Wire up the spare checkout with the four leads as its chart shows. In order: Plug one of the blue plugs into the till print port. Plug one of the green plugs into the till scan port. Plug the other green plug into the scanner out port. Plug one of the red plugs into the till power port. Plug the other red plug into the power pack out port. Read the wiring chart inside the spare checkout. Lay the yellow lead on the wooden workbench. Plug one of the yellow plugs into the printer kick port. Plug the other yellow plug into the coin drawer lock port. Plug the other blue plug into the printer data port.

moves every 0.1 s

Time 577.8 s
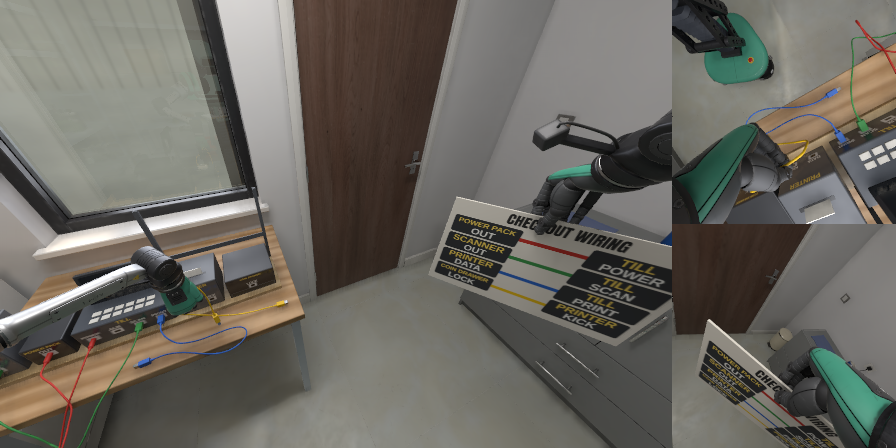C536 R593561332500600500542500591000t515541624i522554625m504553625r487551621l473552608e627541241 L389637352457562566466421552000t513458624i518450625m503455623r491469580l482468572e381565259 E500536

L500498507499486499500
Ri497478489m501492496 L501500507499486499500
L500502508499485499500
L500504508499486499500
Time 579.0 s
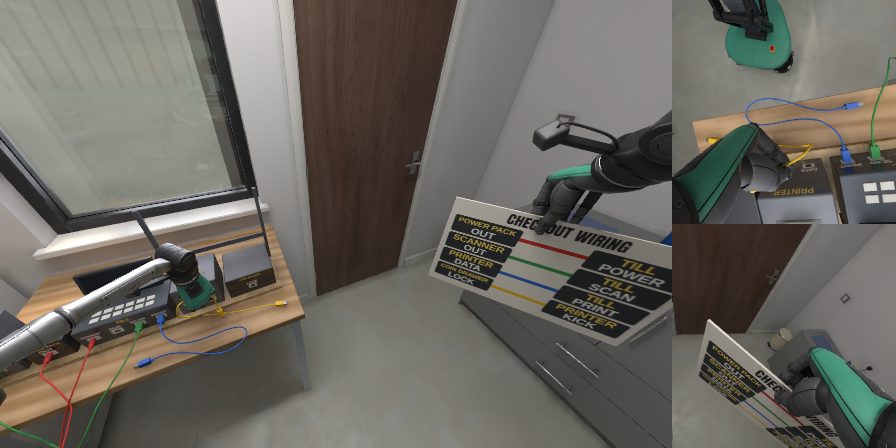C536 R593561332500600500542500591000t515541624i522554625m504553625r487551621l473552608e627541241 L388646356442567547448426542000t513458624i518450625m503455623r491469580l482468572e390573269 E500536

hold
hold
hold
hold
L498506498499504499500
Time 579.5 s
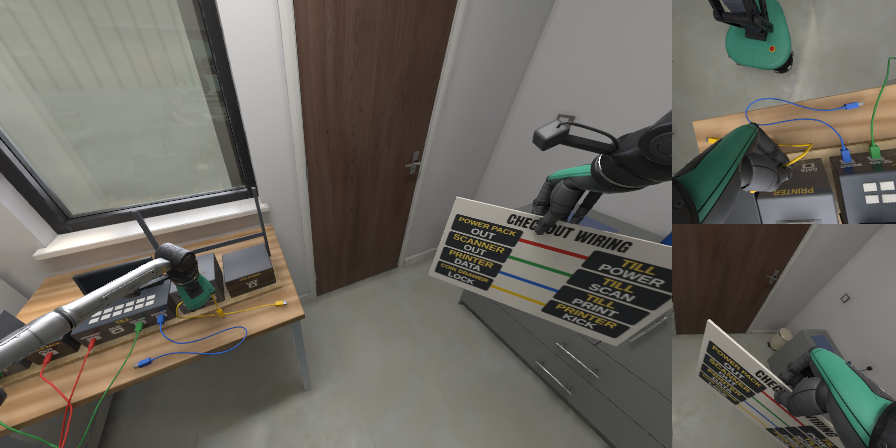C536 R593561332500600500542500591000t515541624i522554625m504553625r487551621l473552608e627541241 L388646356442567547448426542000t513458624i518450625m503455623r491469580l482468572e390573269 E500536

L497513497498507498500
L495518496498509498500
L496518497498509498500
L496519497498509498500
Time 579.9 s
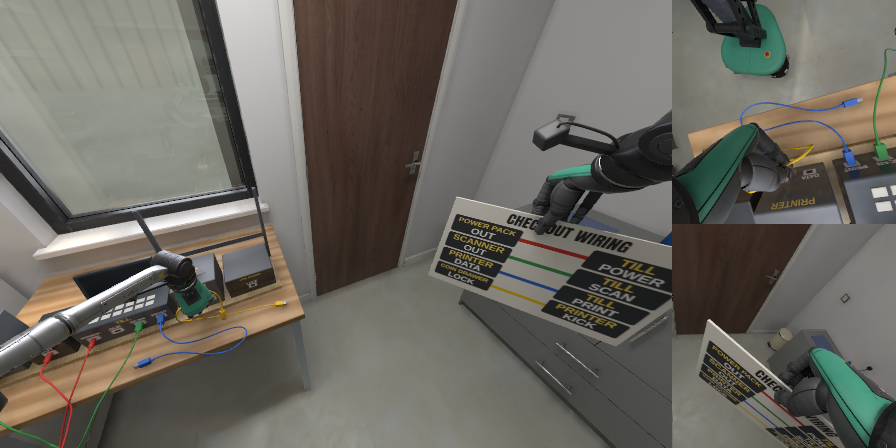C536 R593561332500600500542500591000t515541624i522554625m504553625r487551621l473552608e627541241 L387652355449569551451428549000t513458624i518450625m503455623r491469580l482468572e391574269 E500536

L497519498498508498500
L498518499498507498500
L499518500497506498500
L500518501497506497500
